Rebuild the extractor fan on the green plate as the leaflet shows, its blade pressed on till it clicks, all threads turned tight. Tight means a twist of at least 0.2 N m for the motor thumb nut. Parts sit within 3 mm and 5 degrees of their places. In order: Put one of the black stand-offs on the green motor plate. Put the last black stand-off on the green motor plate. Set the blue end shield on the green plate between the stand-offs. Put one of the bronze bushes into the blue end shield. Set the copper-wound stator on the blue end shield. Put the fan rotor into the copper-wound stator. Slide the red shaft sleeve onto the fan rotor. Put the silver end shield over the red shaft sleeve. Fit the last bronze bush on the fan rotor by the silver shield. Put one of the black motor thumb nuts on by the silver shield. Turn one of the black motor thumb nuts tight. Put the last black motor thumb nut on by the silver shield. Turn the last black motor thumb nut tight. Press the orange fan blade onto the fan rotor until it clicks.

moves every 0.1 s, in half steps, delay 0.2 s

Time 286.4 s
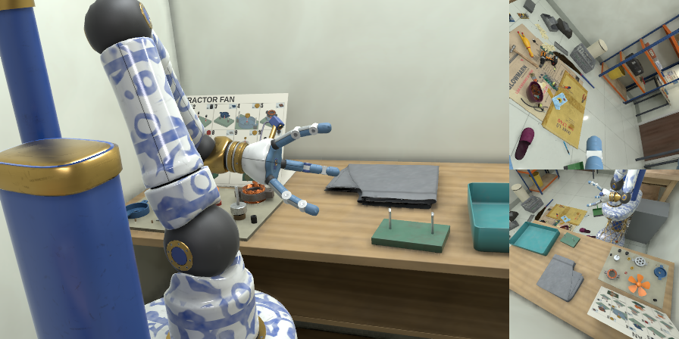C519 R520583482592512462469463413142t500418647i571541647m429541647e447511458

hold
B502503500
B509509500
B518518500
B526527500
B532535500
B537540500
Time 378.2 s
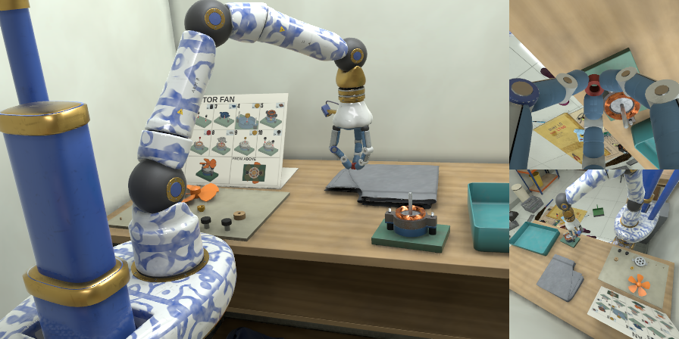C519 R549606556499600500600501508012t500486646i512507646m488506646e475519533

R578512450
R569518455499504498500
R549524468
R529526482
R512516493502500499500
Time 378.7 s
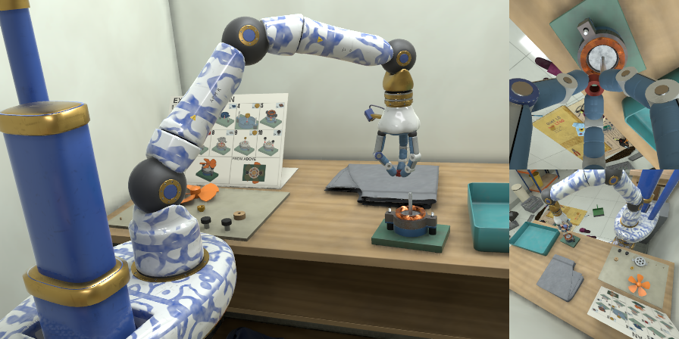C519 R571609542499600499600501505012t500486646i512507646m488507646e493529531

hold
hold
hold
hold
R497514503
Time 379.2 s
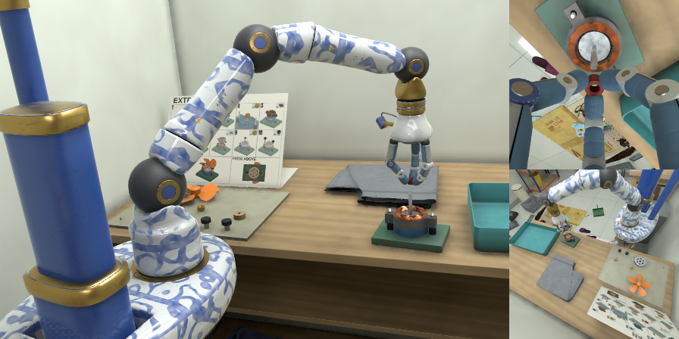C519 R575613540499600500600501505012t500486646i512507646m488507646e496532531

R495528504e499506514
R495528504e500506513
R498520501
R500516500
R500516500
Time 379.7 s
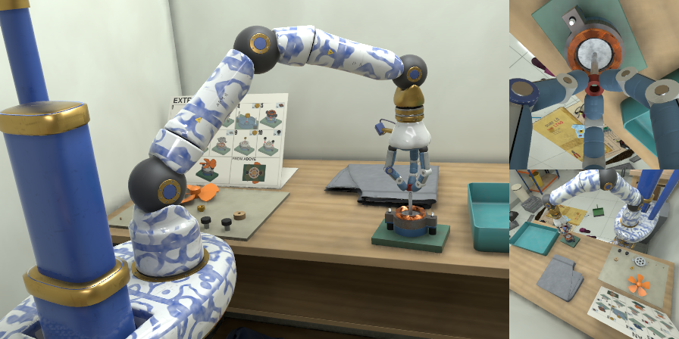C519 R574617540499600500600501505012t500486646i512507646m488507646e496533532

R500526500
R500536500
R500540500
R500538500
R500530500
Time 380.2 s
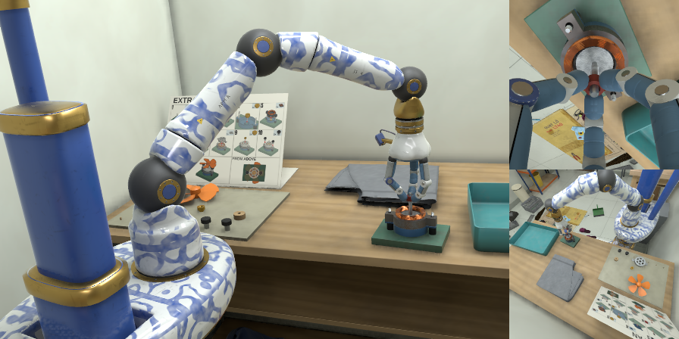C519 R574624540499600500600501505012t500486646i512507646m488507646e498535533

R500520500
R500510500
hold
hold
hold
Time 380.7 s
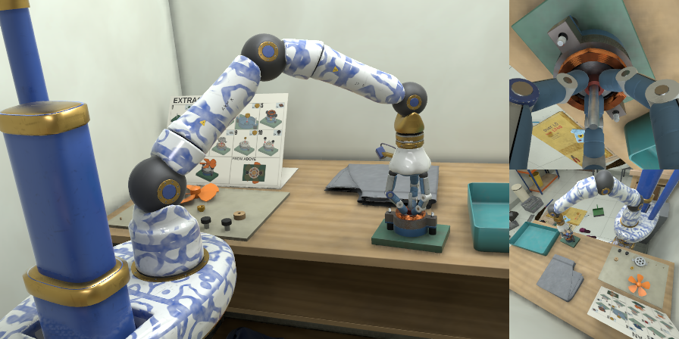C519 R574631540499600500600501505012t500486646i512507646m488507646e500537534

Rt500503499i495498498m504498498
Rt500500499i499500500m501500500
Rt500499500i501500500m499500500
Rt500498500i502501500m499501500
hold
hold
